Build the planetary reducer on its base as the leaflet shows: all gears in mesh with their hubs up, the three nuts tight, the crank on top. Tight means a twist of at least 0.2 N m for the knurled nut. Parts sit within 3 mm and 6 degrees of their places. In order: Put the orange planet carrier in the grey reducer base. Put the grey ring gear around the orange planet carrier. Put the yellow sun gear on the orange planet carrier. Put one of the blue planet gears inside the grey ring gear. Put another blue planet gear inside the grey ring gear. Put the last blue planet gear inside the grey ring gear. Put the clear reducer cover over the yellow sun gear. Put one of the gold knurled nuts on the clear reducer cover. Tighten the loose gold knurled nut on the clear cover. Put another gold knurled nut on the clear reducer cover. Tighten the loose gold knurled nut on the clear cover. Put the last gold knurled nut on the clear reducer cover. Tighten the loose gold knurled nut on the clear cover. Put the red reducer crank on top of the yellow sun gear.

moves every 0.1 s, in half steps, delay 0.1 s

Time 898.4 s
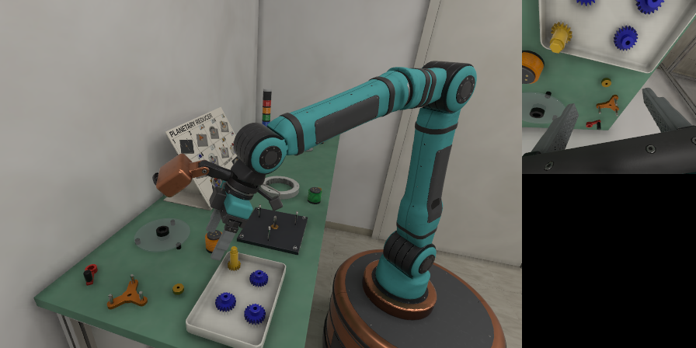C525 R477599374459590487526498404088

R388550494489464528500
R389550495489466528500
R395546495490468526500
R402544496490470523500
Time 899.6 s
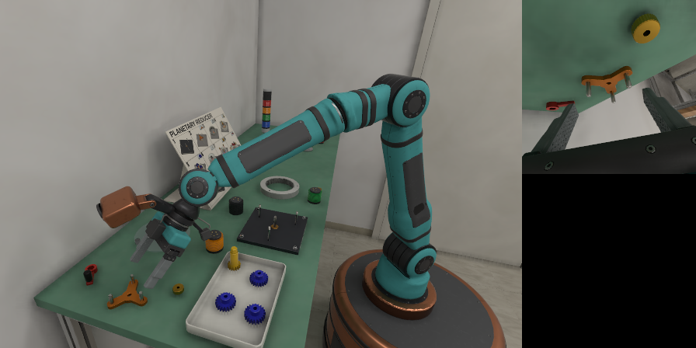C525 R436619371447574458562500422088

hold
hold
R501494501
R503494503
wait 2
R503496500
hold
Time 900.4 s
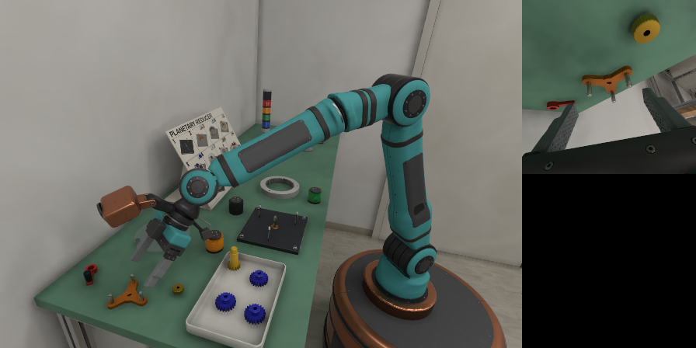C525 R436619372447574458562500421088

hold
R496504496
R487516488
R482528481
R482534481
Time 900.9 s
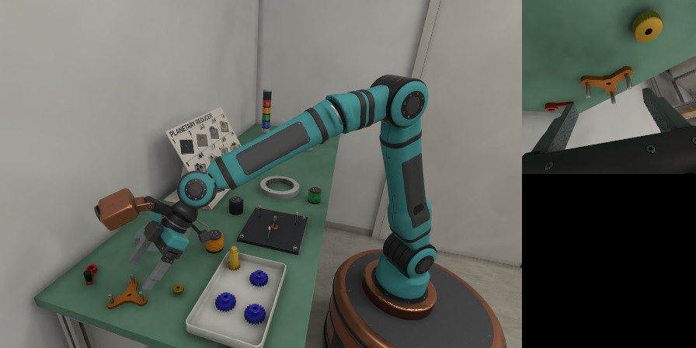C525 R435621370447574458562500421088

R489530488
R495524493
R500514497
hold
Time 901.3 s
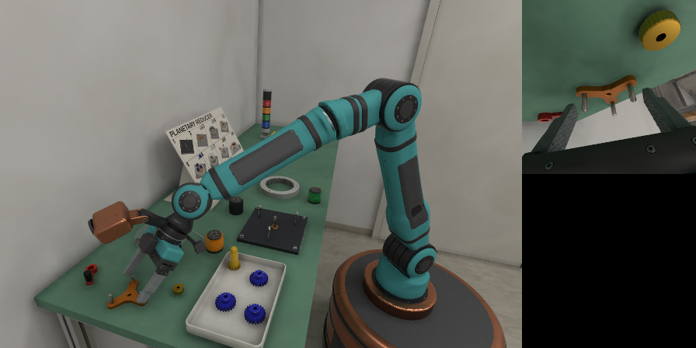C525 R433626368447574458562500421088

hold
R503498503500500500488
hold
R501496501500500500460
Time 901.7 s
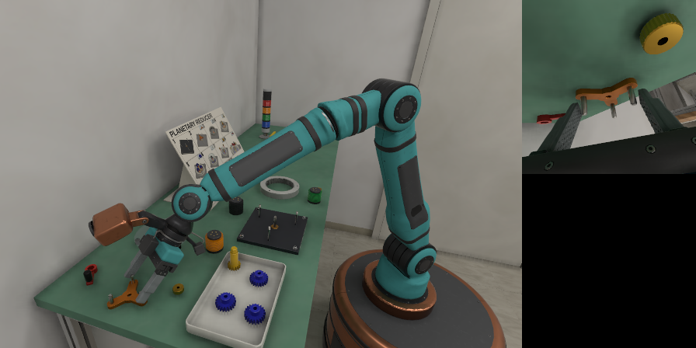C525 R433627368447574458562500421076

R503496500500500500460
R503496500500500500490
R503484500500500500490
R501464501500500500490
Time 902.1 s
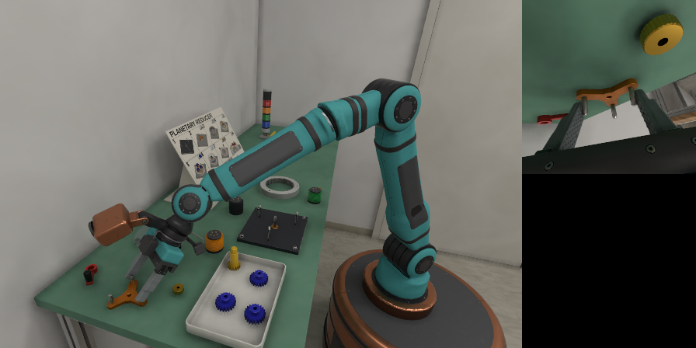C525 R433627368447574458562500421069

R501452501
R501454501
R503470500
R503484500
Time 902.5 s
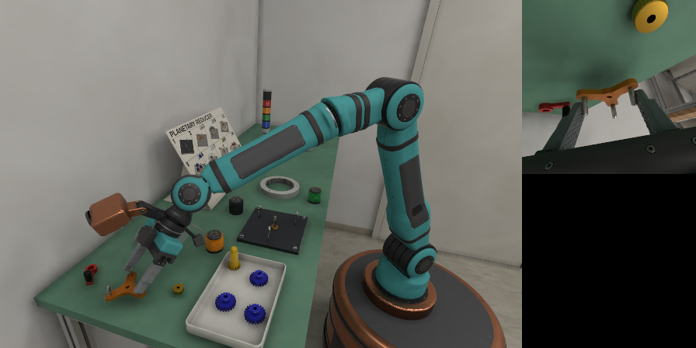C525 R433620368447574458562500421069

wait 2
R501496501
hold
R504482504
R508458509
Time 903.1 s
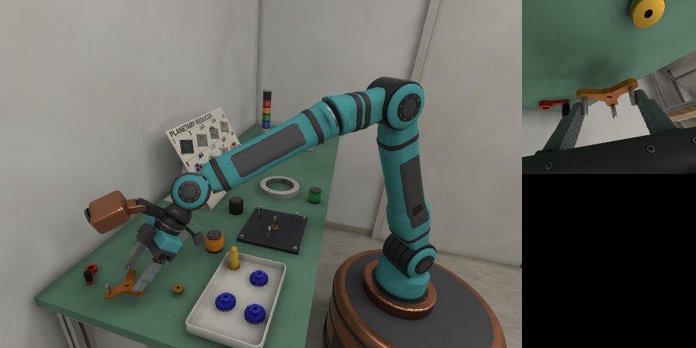C525 R433620368447574458562500421069

R526448534499504501500
R548458566499508501500
R570474593499512501500
R580484606500514500500
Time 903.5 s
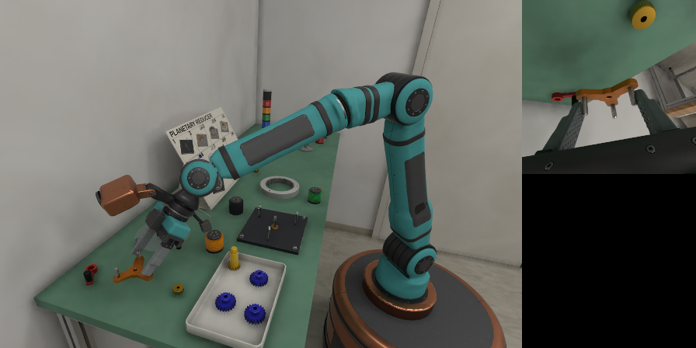C525 R436613373446573459560500420069

R587486604501516499500
R593488601503516500500
R601488594503516500500
R607488587501516499500
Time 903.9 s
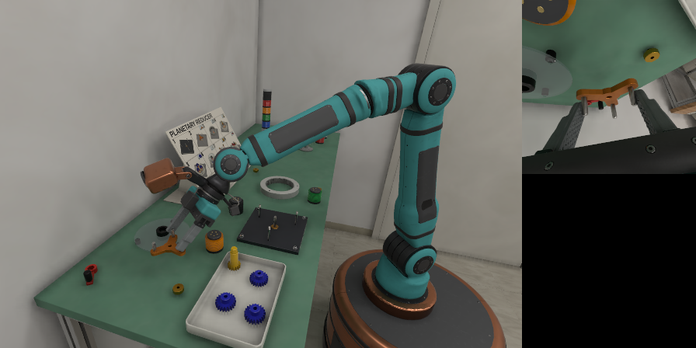C525 R453611393442573465552500415069

R611486580500516500500
R615486572500516500500
R619488571501516499500
R620488569501516499500
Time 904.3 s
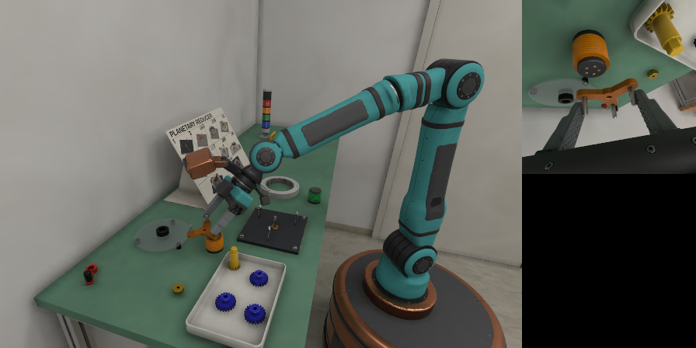C525 R472609407438573470543500410069

R619488568501518499500
R620488566501516499500
R620488566501516499500
R620488569500516500500
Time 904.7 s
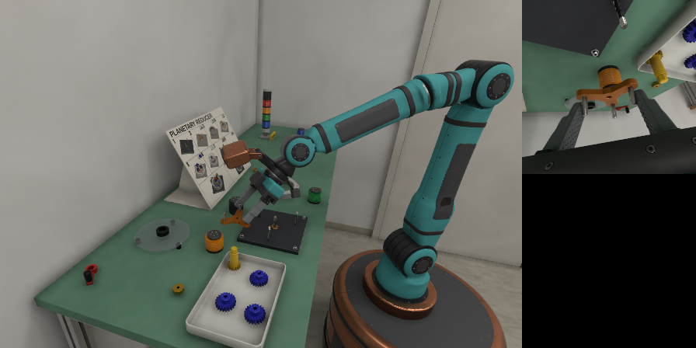C525 R490607418436573476535500406069

R615488567500516500500
R609488561501514499500
R588500548501512499500
R563520534501510499500
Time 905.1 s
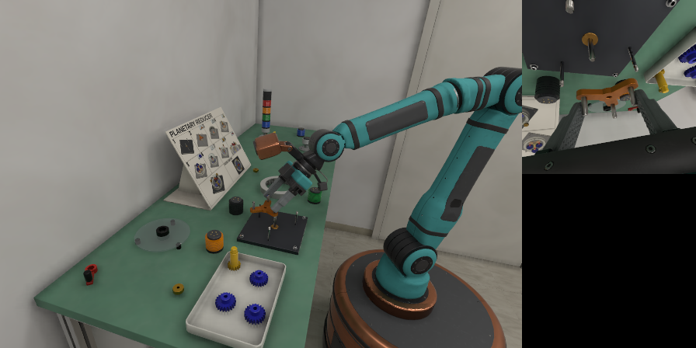C525 R512606431434573482526500403069

R535532520
R516532509
R506522502
R503510500
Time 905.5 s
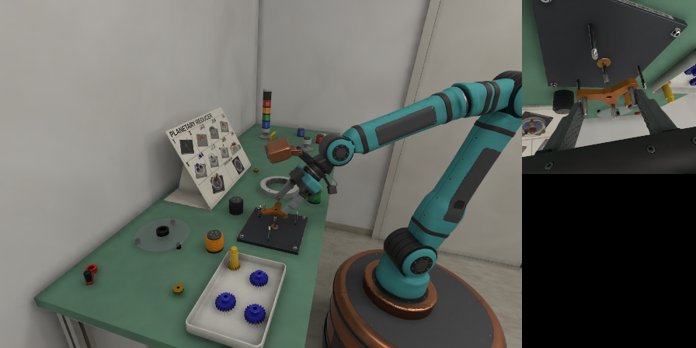C525 R518610434434574485522500403069

hold
R503498500
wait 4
R501498499
hold
hold
hold
R501502499
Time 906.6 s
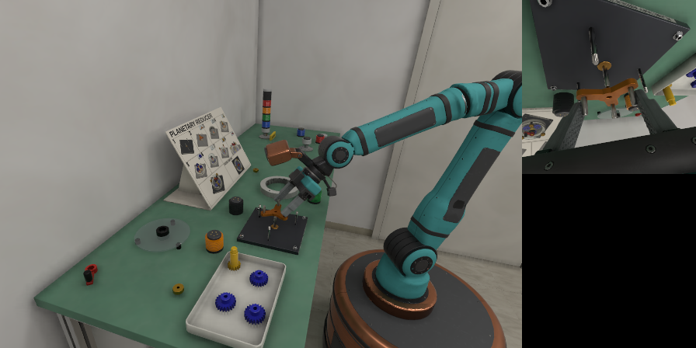C525 R518612434434574485522500403069

R503506497
R503508497
R501508499
R503508500
